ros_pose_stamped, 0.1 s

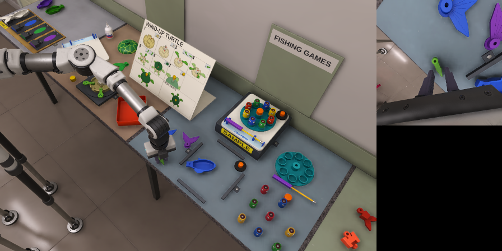R 579 -556 25, 0 1 -100, 93 -37 0, 25. Base. Camera 263 -1035 1036, 41 42 -81, 73 -68 1
pose: {position: {x: 0.5791, y: -0.5556, z: 0.0247}, orientation: {x: -0.828, y: -0.560, z: -0.002, w: 0.002}}
gripper: {position: 0.0252}
base: {forward: 0.0000, left: 0.0000, turn_left: 0.000}

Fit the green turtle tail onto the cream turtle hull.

pose: {position: {x: 0.5791, y: -0.5556, z: 0.0127}, orientation: {x: -0.828, y: -0.560, z: -0.003, w: 0.002}}
base: {forward: -0.0002, left: 0.0000, turn_left: 0.000}
